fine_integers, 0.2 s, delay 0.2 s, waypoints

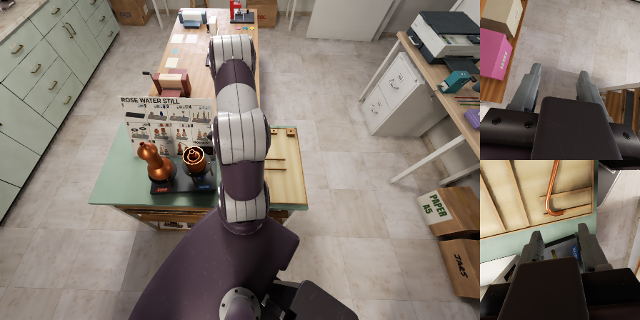R 225 -383 157, -17 18 -97, -56 79 25, 50. L 354 393 245, 58 40 -71, 57 -82 1, 52. Base. Head -55 60. Camera -21 -56 877, 28 -41 -86, -82 -57 0
22450,-38264,15675,9272,-28650,-3445,5016,35433,39268,24462,-25920,-8238,-10632,5171,0,0,0,-9680,10438

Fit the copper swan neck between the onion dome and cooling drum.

19817,-40185,12115,4907,-29399,-3801,5016,35430,39297,24450,-25907,-8234,-10628,5171,3,-10,-5,-9677,10437
